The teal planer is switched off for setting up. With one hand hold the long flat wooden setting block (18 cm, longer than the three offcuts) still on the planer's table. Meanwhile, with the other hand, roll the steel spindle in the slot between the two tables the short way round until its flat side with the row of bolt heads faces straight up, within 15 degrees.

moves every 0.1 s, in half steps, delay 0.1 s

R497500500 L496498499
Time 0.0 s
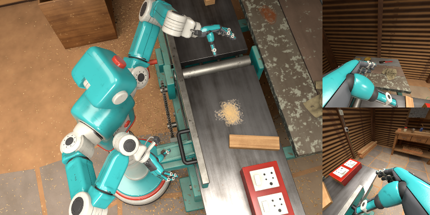C566 R486746311568568530523519405064t510492581i514569582m503570583r492570580l481569568e429733278 L527713390556559442425506434063t510508581i514431582m503430583r492430580l481431568e473727434

R505502506500498500500 L495508511499496502500
R518508516500494500500 L493522527495492506500
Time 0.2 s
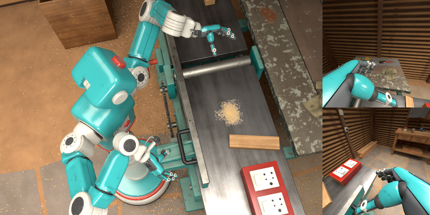C566 R486746311567568530523519405064t510492581i514569582m503570583r492570580l481569568e429733278 L527714391557559442426506433063t510508581i514431582m503430583r492430580l481431568e473727434

R532514528501488498500 L491536543490488510500
R541520535501484498500 L491548550488484513500e513560517
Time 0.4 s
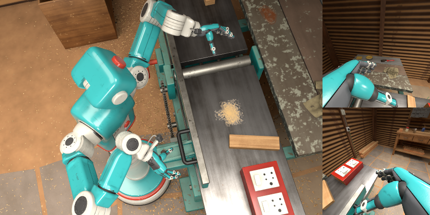C566 R489747313567568532525519405064t510492581i514569582m503570583r492570580l481569568e431734279 L527717394557559443428502431063t510508581i514431582m503430583r492430580l481431568e473730436

R549526541501482498500 L491560553489482515500e481548523
R554532544500480500500 L490572557488480516500e444534529
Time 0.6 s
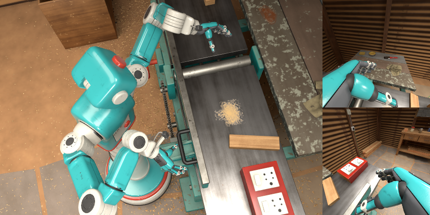C566 R493749316565567535530520407064t510492581i514569582m503570583r492570580l481569568e435735280 L526720398557559443431497428063t510508581i514431582m503430583r492430580l481431568e475737437

R558536547501478498500 L491582560484478518500
R559540548503476500500 L494590560483478520500
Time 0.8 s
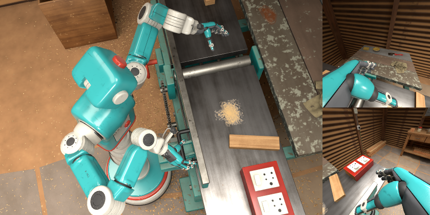C566 R500753322562567541538520410064t510492581i514569582m503570583r492570580l481569568e440736283 L526730406558560445438488422063t510508581i514431582m503430583r492430580l481431568e469740440

R559544545503476500500 L498592553484478518500
R557546544501476498500 L501594550486478519500
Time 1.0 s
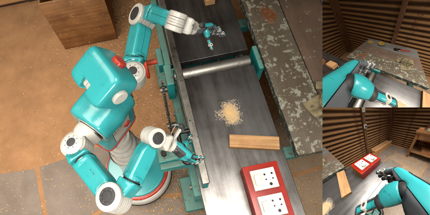C566 R507758328558567547546521414064t510492581i514569582m503570583r492570580l481569568e445739286 L526740412558561446446479419063t510508581i514431582m503430583r492430580l481431568e462743443

R555548543501474498500 L502594546487478518500
R554552544501474498500 L501596543487480518500
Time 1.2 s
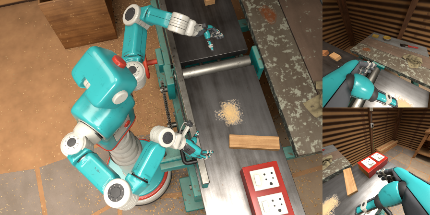C566 R513763332554566552554521418064t510492581i514569582m503570583r492570580l481569568e449743289 L526750417558562447454471416063t510508581i514431582m503430583r492430580l481431568e456745444

R553554543503474500500 L500598537488480516500
R551556542503472500500 L501598536488482516500
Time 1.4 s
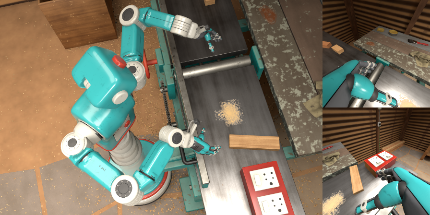C566 R519769337549566557561521424064t510492581i514569582m503570583r492570580l481569568e453746292 L527760421558563448462465415063t510508581i514431582m503430583r492430580l481431568e453747444

R549558538501472498500 L502598531487482515500
R547562537501472498500 L504600528488482513500e512518501
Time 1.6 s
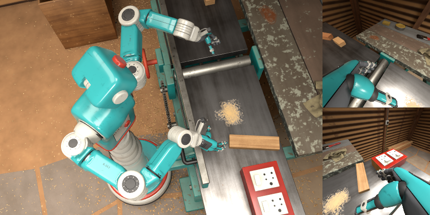C566 R524775342542565563569522431064t510492581i514569582m503570583r492570580l481569568e456750296 L527770425558564449470459414063t510508581i514431582m503430583r492430580l481431568e451748444

R543564536501470498500 L505600524491484513500e519522501
R539566535503470500500 L505598521491486513500
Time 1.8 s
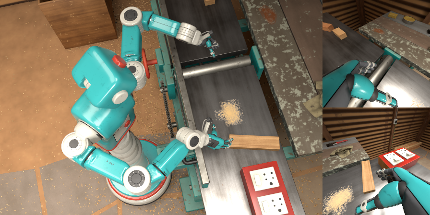C566 R530782346536565567576522438064t510492581i514569582m503570583r492570580l481569568e459754300 L528781428558564450477454414063t510508581i514431582m503430583r492430580l481431568e451749444

R532562528503472500500 L503592517492488511500
R525554520501476498500 L502580511493490510500
